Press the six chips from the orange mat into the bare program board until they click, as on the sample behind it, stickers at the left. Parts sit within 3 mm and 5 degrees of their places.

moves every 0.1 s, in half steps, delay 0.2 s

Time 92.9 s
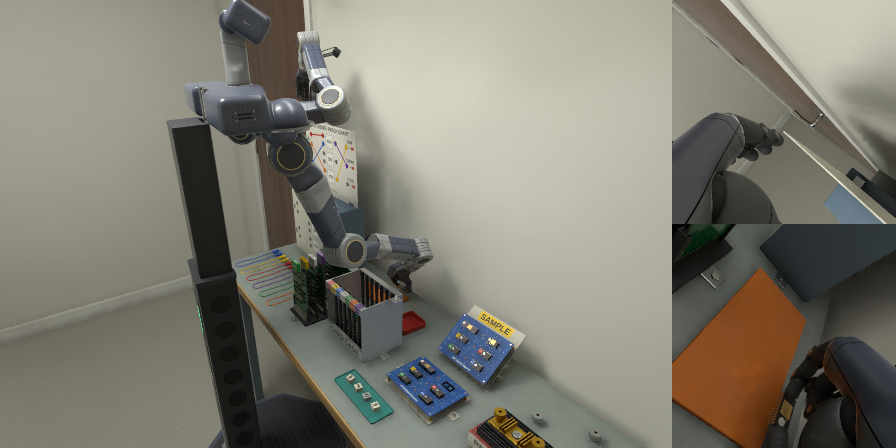C523 R549699573516598512450498586015t518526607i517567608m506545564r490542557l478542551e498626503 L476549668500600500519500402096t515512623i521394624m504394625r487393622l472396602e497543582

R516468465494538500500
R516470465494536500500
R516474465496536500500
R514476463496536502500
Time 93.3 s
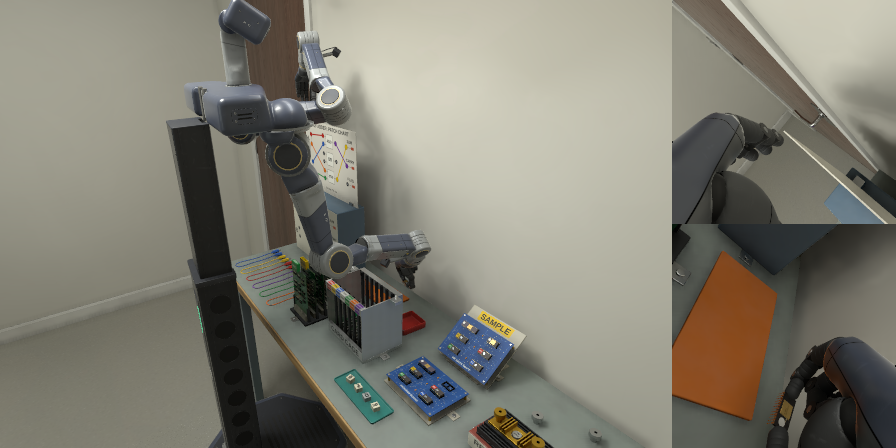C523 R553692567518598505472501596015t518526607i517567608m506545564r490542557l478542551e489629499 L476549668500600500519500402096t515512623i521394624m504394625r487393622l472396602e497543582

R515478459496536502500
R515480459496536500500
R513482459496538500500
R513484459496538502500
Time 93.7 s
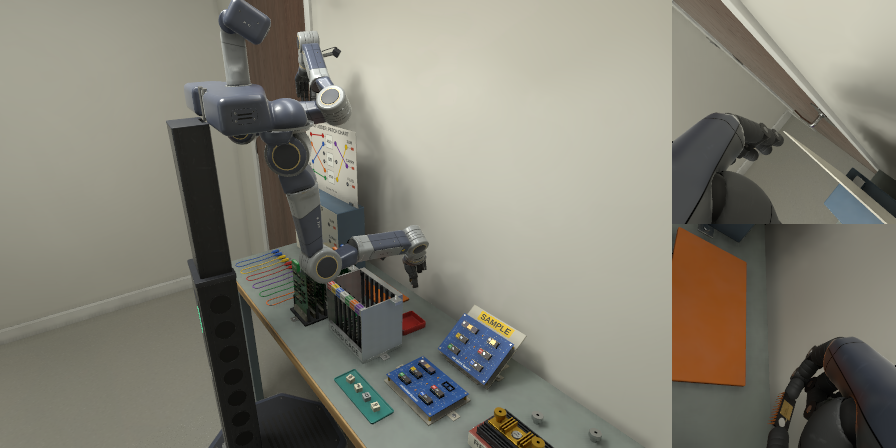C523 R557686557517598495503504600015t517526607i517567608m506545564r490542557l478542551e482631498 L476549668500600500519500402096t515512623i521394624m504394625r487393622l472396602e497543582

R513486457496536502500
R513486455496536502500
R513488455498536500500
R511490455498536500500
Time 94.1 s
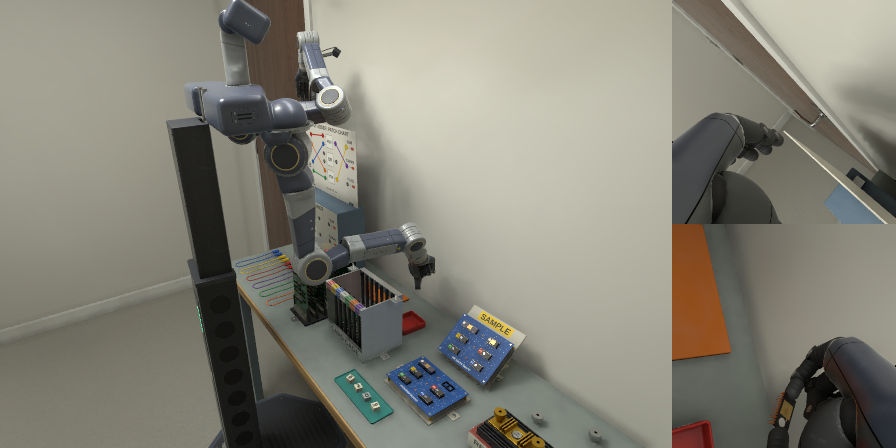C523 R560683547514598488532507595015t517526607i517567608m506545564r490542557l478542551e477632498 L476549668500600500519500402096t515512623i521394624m504394625r487393622l472396602e497543582

R511490453498538502500
R509490452498538502500
R507494452498536502500
R509494450498536500500
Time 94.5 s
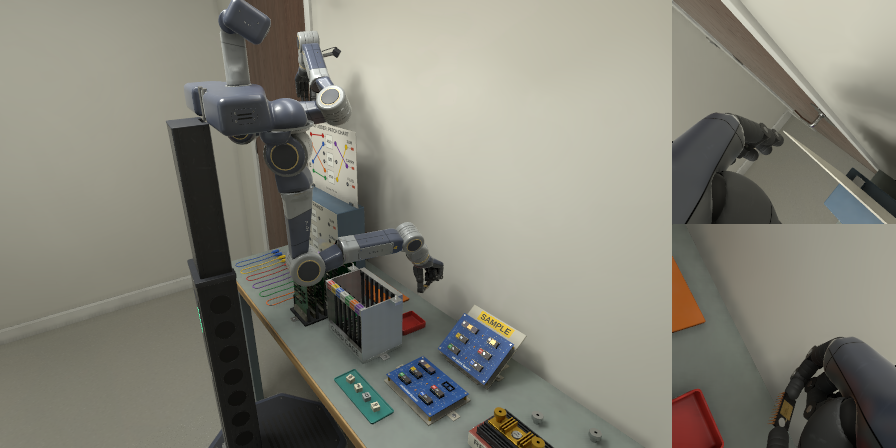C523 R563680537509598483557509581015t517526607i517567608m506545564r490542557l478542551e473632498 L476549668500600500519500402096t515512623i521394624m504394625r487393622l472396602e497543582

R509496450498536500500
R507496450498538500500
R505498450498538500500
R505498450498536500500
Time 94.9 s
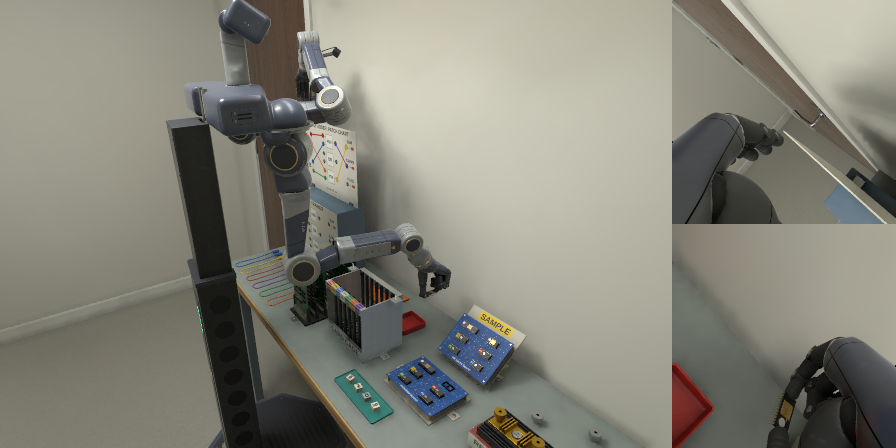C523 R565679526503598481578510562015t517526607i517567608m506545564r490542557l478542551e470632499 L476549668500600500519500402096t515512623i521394624m504394625r487393622l472396602e497543582

R505500448498536500500
R503502448500536500500
R503504448500536500500
R501504448498538498500
